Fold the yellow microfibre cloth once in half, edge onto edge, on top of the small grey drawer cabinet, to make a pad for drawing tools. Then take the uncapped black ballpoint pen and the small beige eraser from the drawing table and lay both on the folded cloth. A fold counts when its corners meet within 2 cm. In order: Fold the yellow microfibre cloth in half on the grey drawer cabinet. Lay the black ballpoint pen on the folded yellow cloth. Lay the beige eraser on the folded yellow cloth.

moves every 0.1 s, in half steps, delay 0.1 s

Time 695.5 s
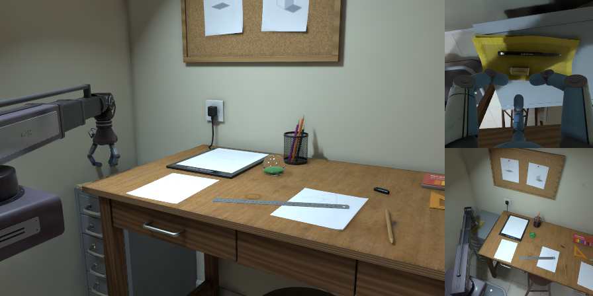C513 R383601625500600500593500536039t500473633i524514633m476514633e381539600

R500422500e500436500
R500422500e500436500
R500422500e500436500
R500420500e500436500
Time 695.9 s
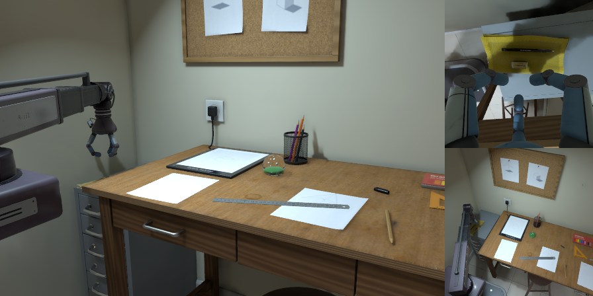C513 R383591625500600500593500536039t500473633i524514633m476514633e381529600

R500422500e500436500
R500422500e500436500
R500422500e500436500
R500424500e500436500
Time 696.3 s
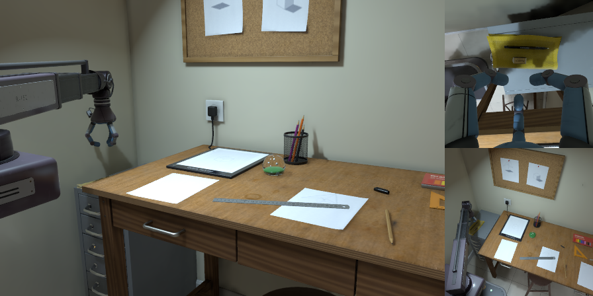C513 R383581625500600500593500536039t500473633i524514633m476514633e381519600

R500428500e500436500
R500438500e500438500
R500452500e500452498
R500470500e500470498
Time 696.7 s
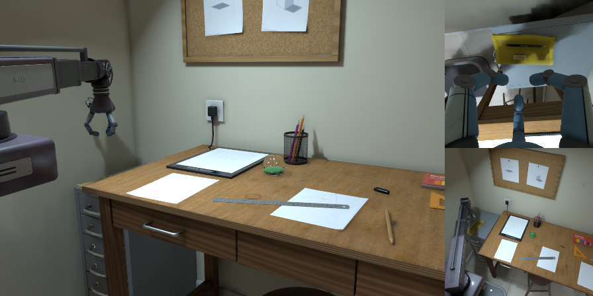C513 R383571625500600500593500536039t500473633i524514633m476514633e381509600

hold
hold
hold
hold
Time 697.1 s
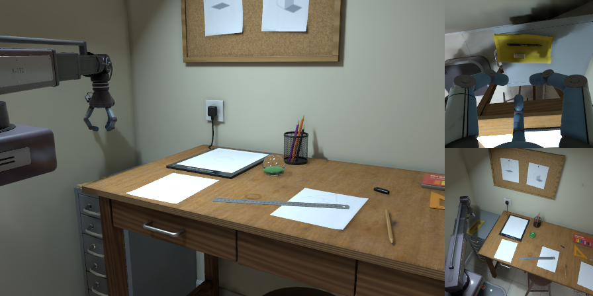C513 R383567625500600500593500536039t500473633i524514633m476514633e381506600

hold
hold
hold
hold
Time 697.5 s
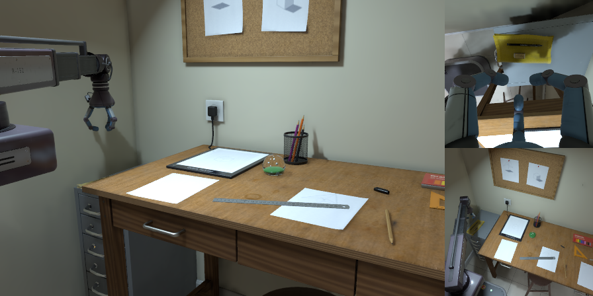C513 R383567625500600500593500536039t500473633i524514633m476514633e381506600

hold
hold
hold
hold
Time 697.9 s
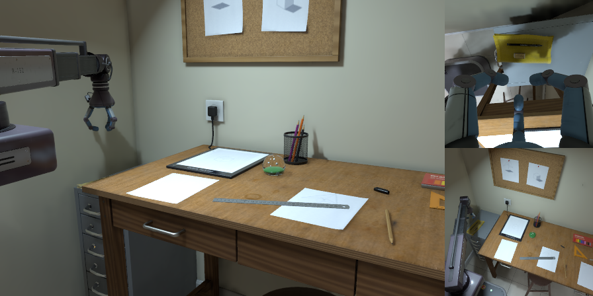C513 R383567625500600500593500536039t500473633i524514633m476514633e381506600

done
